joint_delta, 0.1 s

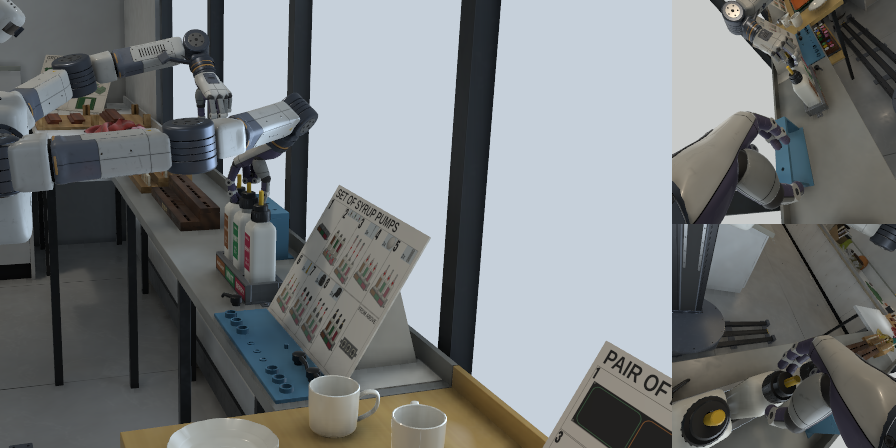R joints 95 7 -88 43 129 -98 -92, 595 -7 201, 0 0 -100, -68 73 0, 51, tips 15 14 124, 23 80 125, 6 80 125, -10 40 66, -21 39 59. L joints 114 52 -104 54 134 -91 -70, 600 385 304, 0 0 -100, -24 97 0, 52, tips 15 -13 124, 23 -81 126, 6 -81 125, -10 -40 66, -21 -39 59. Torso joints 636. Base. Camera 36 -1906 659, 36 90 -25, 93 -37 4

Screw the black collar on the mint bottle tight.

R500501500501500501501495t500505500i500494500m500494500r500500500l499500500 L500500500500500500500499t500500500i500500500m499500500r500500500l500500500 B500500500
